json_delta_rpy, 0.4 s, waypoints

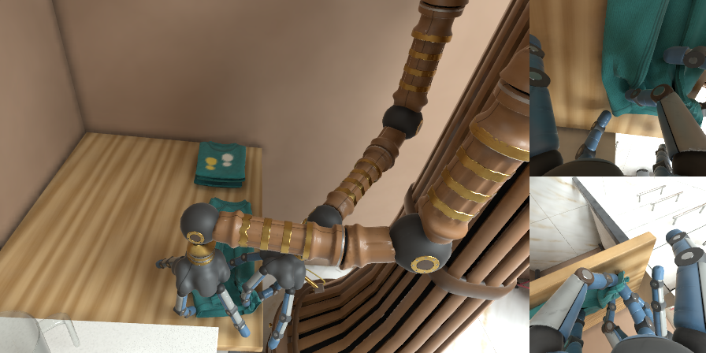R 410 221 31, 52 38 -77, 60 48 64, 3, tips 0 -12 175, 116 0 177, 0 10 174, -116 0 177. L 531 236 29, 0 0 -100, -49 -87 0, 43, tips 0 32 179, 146 0 157, 0 -31 179, -140 0 163. Camera 415 692 827, 1 -77 -63, -99 -10 12

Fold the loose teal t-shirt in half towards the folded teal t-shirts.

{"right": {"position": {"x": 0.0, "y": 0.1, "z": 0.0}, "grip": 0.00, "thumb": {"thumb_x": 0.0, "thumb_y": 3.5, "thumb_z": -2.3}, "index": {"index_x": 0.1, "index_y": 0.0, "index_z": -0.1}, "middle": {"middle_x": 0.0, "middle_y": -6.4, "middle_z": -4.0}, "ring": {"ring_x": -0.3, "ring_y": -0.1, "ring_z": -0.3}}, "left": {"position": {"x": 0.0, "y": 0.7, "z": -7.4}, "rotation": {"roll": 0.0, "pitch": -0.1, "yaw": 0.0}, "grip": 0.23, "thumb": {"thumb_x": 0.0, "thumb_y": 0.1, "thumb_z": 0.0}, "index": {"index_x": 0.3, "index_y": 0.0, "index_z": 0.2}, "middle": {"middle_x": 0.0, "middle_y": -0.4, "middle_z": 0.1}, "ring": {"ring_x": -5.6, "ring_y": 0.0, "ring_z": -5.7}}}
